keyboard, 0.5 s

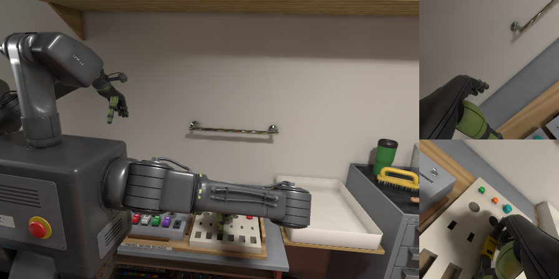R 66 641 862, 0 100 0, 12 0 99, 21, tips 16 22 106, 17 71 107, 6 44 69, -10 40 61, -21 40 54. L -365 254 1027, 0 100 0, -22 0 -98, 96, tips 15 12 123, 21 -106 124, 4 -106 125, -13 -107 122, -28 -104 102. Base. Camera 681, 1 31 95, 100 -3 0

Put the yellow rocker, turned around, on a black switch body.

R> r12 x15 middle 0 0 -4 ring 0 1 -3 little -1 1 -3
